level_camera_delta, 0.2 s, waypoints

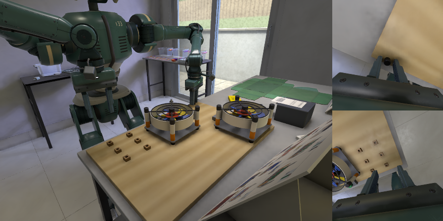R -206 225 504, 0 100 0, -86 0 -52, 50. L 129 361 884, 0 100 0, -54 0 -84, 29. Base. Camera 394, -2 42 91, 100 4 0

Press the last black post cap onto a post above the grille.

R500500500 L500500500500500500471 B500500500
